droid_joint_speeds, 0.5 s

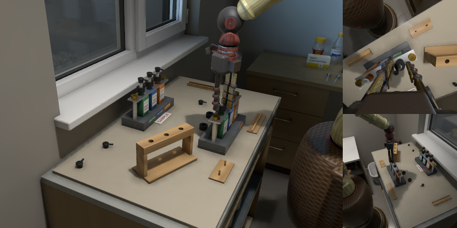R joints -37 -4 27 108 0 49 -139, 391 272 173, 0 -1 -100, 6 100 -1, 40. Torso joints 167. Base. Camera -242 1075 655, 66 -59 -47, -66 -75 3

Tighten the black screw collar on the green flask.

[0.00, 0.00, -0.02, 0.02, 0.00, -0.02, -0.72, 0.83, 0.000, 0.000, 0.000, 0.000]
